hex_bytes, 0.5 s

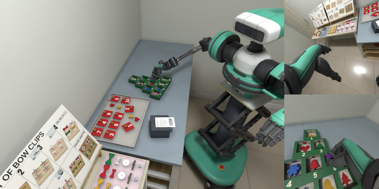R 93 885 1268, -38 91 -20, -47 0 88, 6, tips 15 31 125, 16 60 126, 6 44 67, -10 42 59, -21 40 54. L 472 567 448, 1 100 1, 91 -1 42, 96, tips 15 12 123, 21 -106 124, 4 -106 125, -13 -107 122, -28 -104 102. Base. Camera 928, 0 64 77, 100 0 0

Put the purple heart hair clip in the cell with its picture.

92780358A800800800FFF80080080080080080080180180F7F48017FF7FD80080D800800800800800800000800800800800800800800800800800800800800800800800800800
